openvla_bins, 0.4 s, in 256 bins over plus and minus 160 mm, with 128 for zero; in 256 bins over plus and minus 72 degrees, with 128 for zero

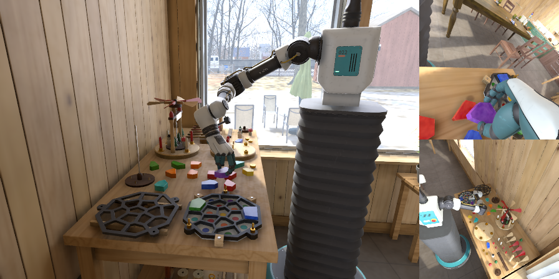R 58 117 1012, 0 96 29, 61 23 -76, 37, tips 15 19 124, 24 70 125, 7 71 125, -10 43 56, -22 42 51. Base. Camera 489, 0 -96 -29

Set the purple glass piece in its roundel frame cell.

132 135 104 128 156 136 58 128 128 128 128 128 128 128 128 128 128 128 128 128 128 128 128 128 128
